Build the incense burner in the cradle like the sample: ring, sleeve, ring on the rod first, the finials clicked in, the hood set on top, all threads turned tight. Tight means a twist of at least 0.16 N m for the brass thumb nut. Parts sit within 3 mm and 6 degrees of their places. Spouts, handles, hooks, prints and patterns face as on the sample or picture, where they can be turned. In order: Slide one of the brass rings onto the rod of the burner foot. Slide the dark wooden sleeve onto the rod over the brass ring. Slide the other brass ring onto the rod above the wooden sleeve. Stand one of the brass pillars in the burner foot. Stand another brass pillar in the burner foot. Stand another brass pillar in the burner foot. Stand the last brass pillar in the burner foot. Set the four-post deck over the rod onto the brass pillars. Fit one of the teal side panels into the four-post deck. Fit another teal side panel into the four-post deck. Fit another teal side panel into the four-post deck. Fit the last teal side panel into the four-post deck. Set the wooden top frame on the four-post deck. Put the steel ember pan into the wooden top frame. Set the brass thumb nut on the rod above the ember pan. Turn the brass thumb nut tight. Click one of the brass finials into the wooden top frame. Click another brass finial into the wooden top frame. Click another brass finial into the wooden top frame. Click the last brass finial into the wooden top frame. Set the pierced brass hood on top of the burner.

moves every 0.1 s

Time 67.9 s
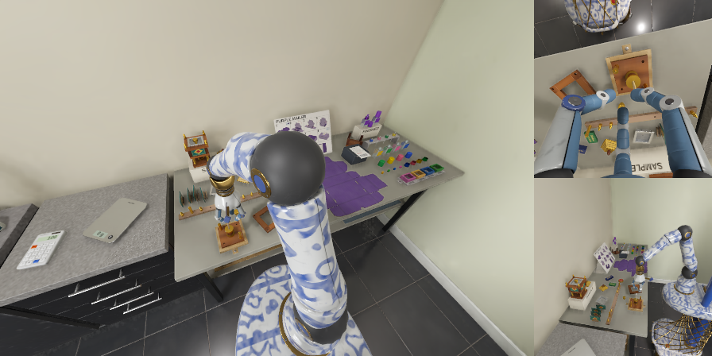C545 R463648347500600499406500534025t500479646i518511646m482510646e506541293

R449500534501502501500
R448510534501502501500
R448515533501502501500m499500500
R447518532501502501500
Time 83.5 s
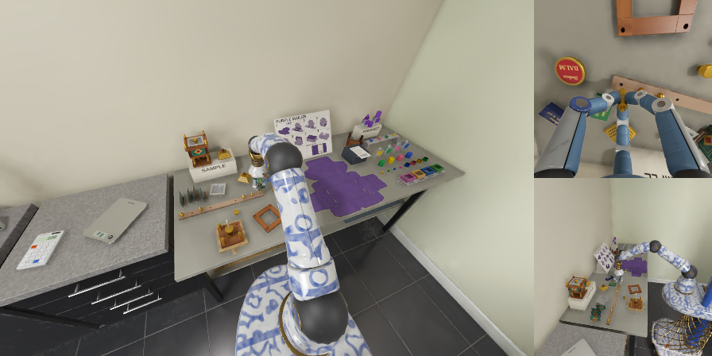C545 R489670406500600500401500484007t500487646i510506646m490505646e510573336

R484472477500486500500e495474480
R477485465500480500500
R471494455499473500500
R471496449499467500500
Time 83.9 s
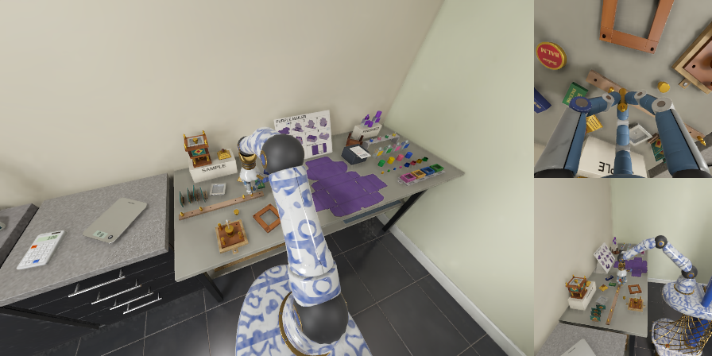C545 R479664390500600500411500454007t500487646i510506646m490505646e508562327

R472496446499465500500
R474496446499466500500
R477496448499472500500
R479497452499479500500
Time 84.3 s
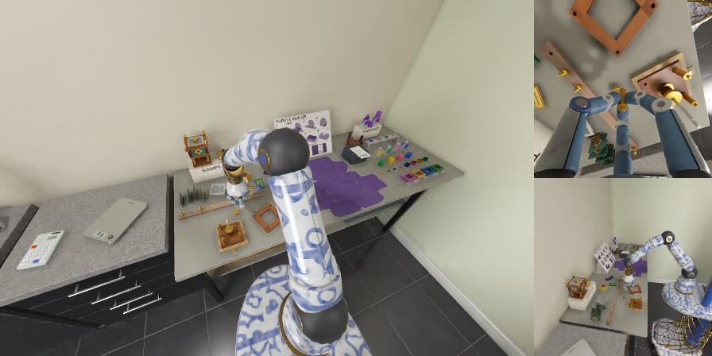C545 R469662368501600500440500420007t500488646i510506646m490505646e508553316

R484505461499486500500
R489515471499490500500
R494519485499494500500
R497518495
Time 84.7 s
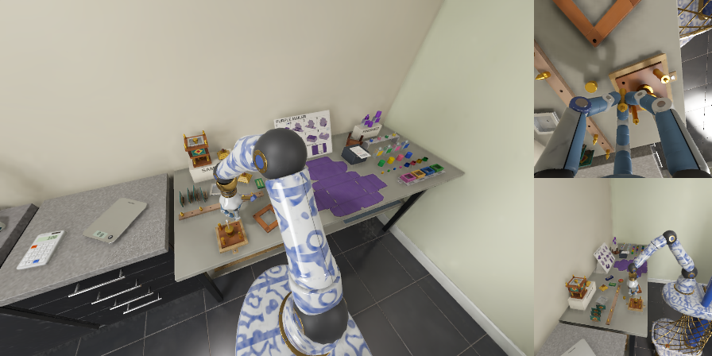C545 R464668358501600499451500413007t500488646i510506646m490505646e506551313

R499513499500499500500
R500507500
hold
hold
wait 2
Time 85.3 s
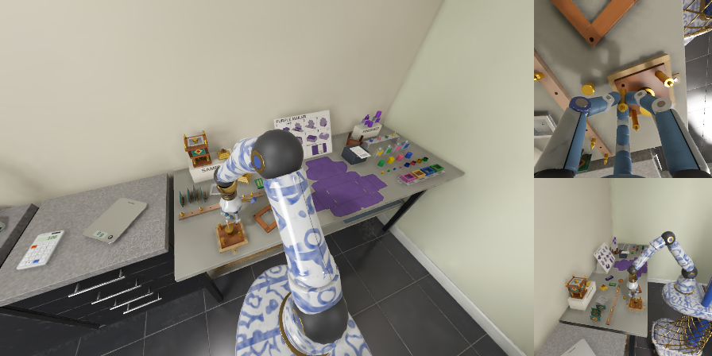C545 R464671358501600500452500412007t500488646i510506646m490505646e505553315

hold
R501501500
R501503500
R500505500501500500500
R500506499
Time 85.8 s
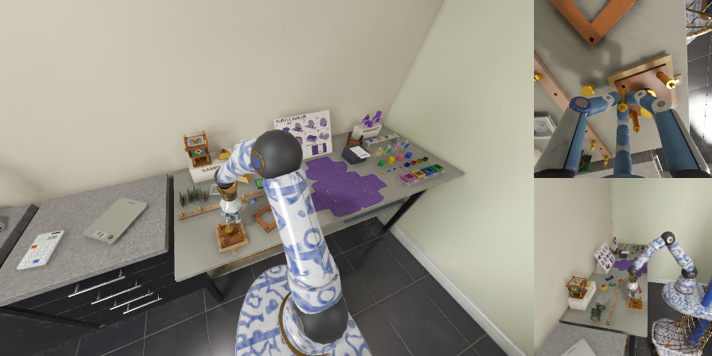C545 R464672358501600500452501412007t500488646i510506646m490505646e505553315

R500505499
R500505500
R500505500
R500505500
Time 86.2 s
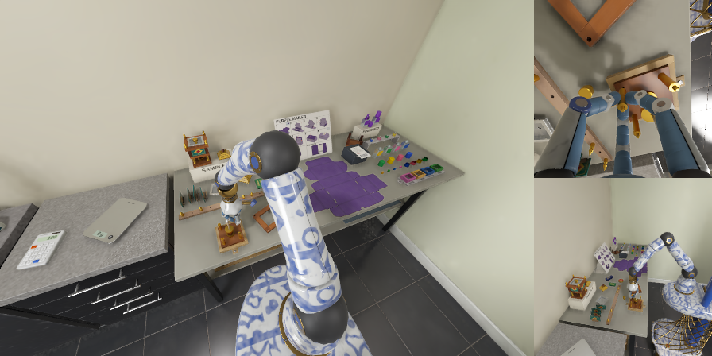C545 R464675358501600500452501412007t500488646i510506646m490505646e504554316

R500505500
R500505500
R500505500
R500505500
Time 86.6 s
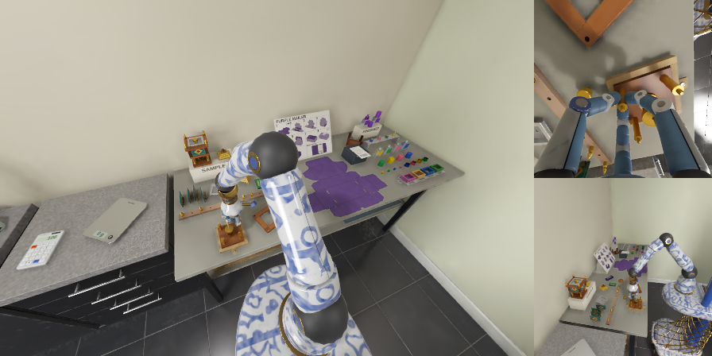C545 R464677358501600500452501412007t500488646i510506646m490505646e503555317

hold
R500500500
R500500500
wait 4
Rt500510495i487492493m513493493
R500501500t500505498i494496497m506497497
Rt500499500i500501500m499500500
Ri501501500
Rt500498500i501501500m499501500
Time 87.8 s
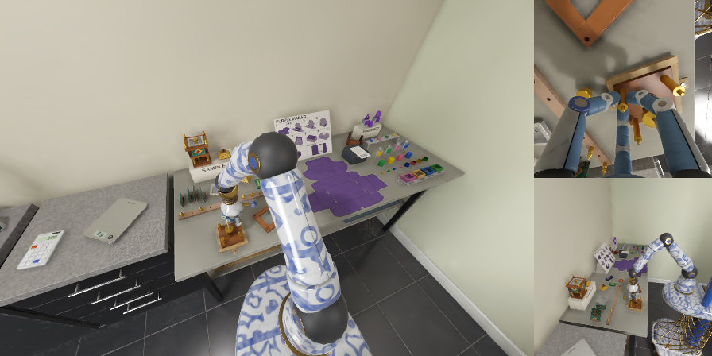C545 R464677358501600500452501412010t500486646i511507646m489506646e503555317

Rt500498500i502501500m498501500
R500499500t500497500i503501500m497502500
R500489500t500497500
R501477500500501500500t500498500i503501500m497502500
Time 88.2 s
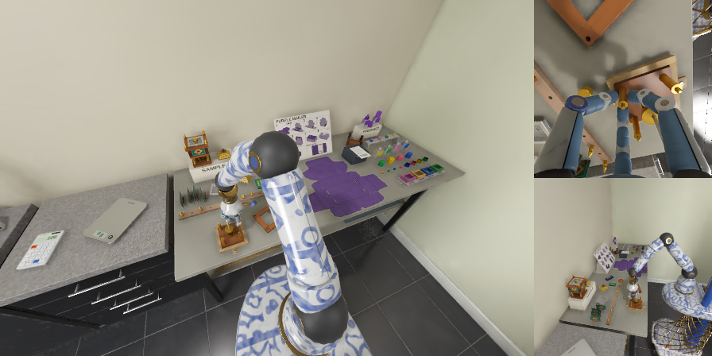C545 R464674358501600500452501412016t500483646i514508646m486508646e503555316

R507465504500505500500t500495500i506503500m494504500
R514459510500510500500t500495500i505503500
R527465520500520500500t500495501m495503501
R538476529500529500500
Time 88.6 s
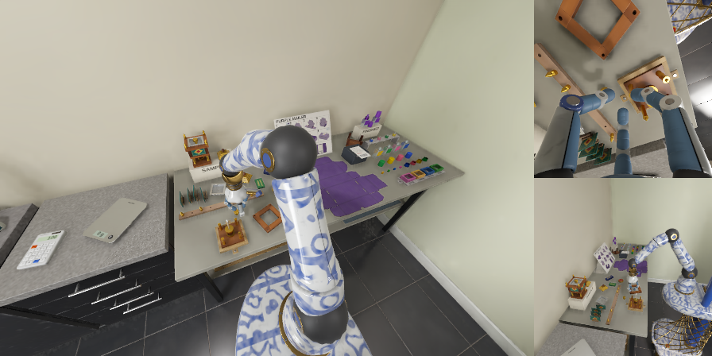C545 R472660364501600501434501424028t500478646i519511646m481511646e510549311

R543488533500535500500
R542494533500537500500i501501500
R538498529500537500500
R534499526501537500500
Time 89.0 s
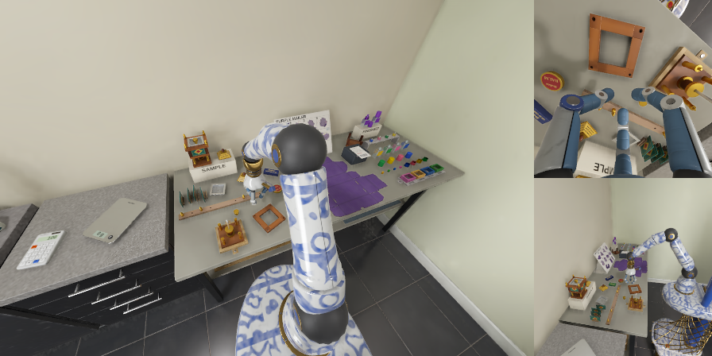C545 R489658377500600500405500468030t500477647i520511646m480511647e514549313

R530500523501536500500
R528500521500537500500
R526500520500537500500
R526500520500537499500
